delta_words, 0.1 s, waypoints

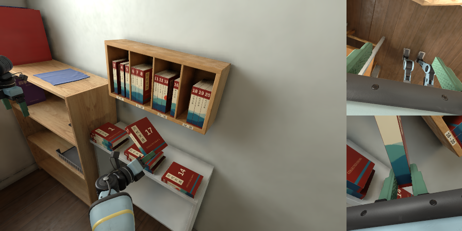R -37 518 509, 57 4 82, 46 -84 -29, 23. L -679 463 670, 0 100 0, 93 0 -36, 110. Base. Camera 685, 6 52 85, 99 -12 0

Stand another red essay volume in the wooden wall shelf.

R right 21 up 65 near 11 tipaway 15 ccw 2 tipleft 21 close 23 L right 0 B500500500
